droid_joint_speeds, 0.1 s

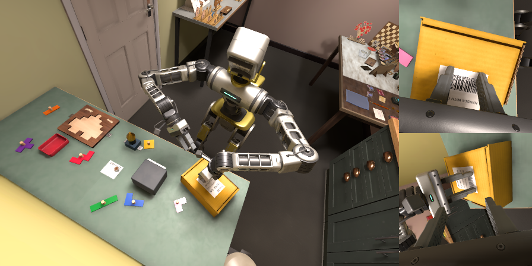R joints 77 42 -67 110 -79 54 -110, 441 4 184, 14 81 -57, -6 -57 -82, 60. L joints 106 39 -107 97 -69 70 -46, 461 118 90, -1 -26 -97, -99 15 -3, 36. Torso joints 363. Base. Camera 799 219 875, -53 -26 -81, -59 80 12

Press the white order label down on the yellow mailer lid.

[0.01, 0.01, 0.00, 0.03, -0.02, 0.00, 0.03, 0.45, 0.12, 0.19, 0.07, 0.01, 0.09, 0.20, -0.14, 0.68, 0.000, 0.000, 0.000, 0.00]
